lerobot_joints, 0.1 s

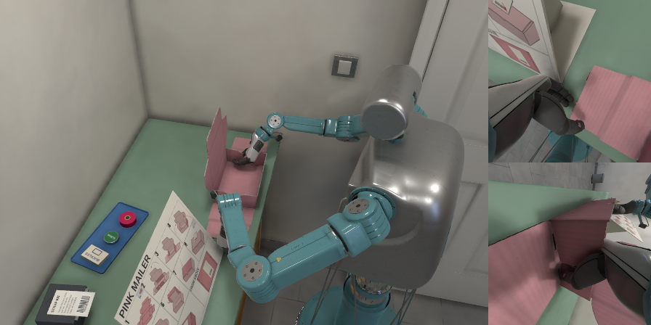R joints 44 26 -34 71 77 -55 -119, 624 -162 841, 73 13 -67, -29 95 -13, 0, tips 16 39 123, 21 50 125, 5 49 124. L joints 64 47 -72 102 70 -84 135, 455 183 852, -9 -66 -74, -10 -74 67, 44, tips 15 -17 125, 21 -76 125, 4 -75 125. Torso joints 309. Base. Camera 19 1036 2085, 32 -66 -68, -90 -44 1
{"right_j1.pos": 44.5, "right_j2.pos": 25.8, "right_j3.pos": -33.6, "right_j4.pos": 70.6, "right_j5.pos": 76.7, "right_j6.pos": -55.0, "right_j7.pos": -118.9, "right_grip.pos": 0, "right_thumb_x.pos": 16.5, "right_thumb_y.pos": 38.5, "right_thumb_z.pos": 123.4, "right_index_x.pos": 21.1, "right_index_y.pos": 50.4, "right_index_z.pos": 125.3, "right_middle_x.pos": 4.9, "right_middle_y.pos": 48.8, "right_middle_z.pos": 124.2, "left_j1.pos": 63.8, "left_j2.pos": 46.6, "left_j3.pos": -72.3, "left_j4.pos": 102.3, "left_j5.pos": 70.2, "left_j6.pos": -84.1, "left_j7.pos": 134.9, "left_grip.pos": 46, "left_thumb_x.pos": 15.4, "left_thumb_y.pos": -17.1, "left_thumb_z.pos": 124.5, "left_index_x.pos": 21.2, "left_index_y.pos": -76.4, "left_index_z.pos": 125.2, "left_middle_x.pos": 4.0, "left_middle_y.pos": -75.4, "left_middle_z.pos": 124.7, "t1.pos": 308.6, "forward.pos": 0.0, "left.pos": 0.0, "turn_left.pos": 0.0}

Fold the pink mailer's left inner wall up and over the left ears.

{"right_j1.pos": 44.1, "right_j2.pos": 25.3, "right_j3.pos": -33.5, "right_j4.pos": 69.2, "right_j5.pos": 77.0, "right_j6.pos": -54.1, "right_j7.pos": -121.0, "right_grip.pos": 0, "right_thumb_x.pos": 20.3, "right_thumb_y.pos": 77.1, "right_thumb_z.pos": 100.0, "right_index_x.pos": 18.2, "right_index_y.pos": 25.8, "right_index_z.pos": 111.5, "right_middle_x.pos": 5.0, "right_middle_y.pos": 41.0, "right_middle_z.pos": 120.3, "left_j1.pos": 64.1, "left_j2.pos": 44.6, "left_j3.pos": -72.5, "left_j4.pos": 100.4, "left_j5.pos": 69.9, "left_j6.pos": -84.2, "left_j7.pos": 134.7, "left_grip.pos": 47, "left_thumb_x.pos": 15.4, "left_thumb_y.pos": -17.1, "left_thumb_z.pos": 124.5, "left_index_x.pos": 21.2, "left_index_y.pos": -76.5, "left_index_z.pos": 125.2, "left_middle_x.pos": 4.2, "left_middle_y.pos": -76.8, "left_middle_z.pos": 125.2, "t1.pos": 308.0, "forward.pos": 0.0, "left.pos": 0.0, "turn_left.pos": 0.0}
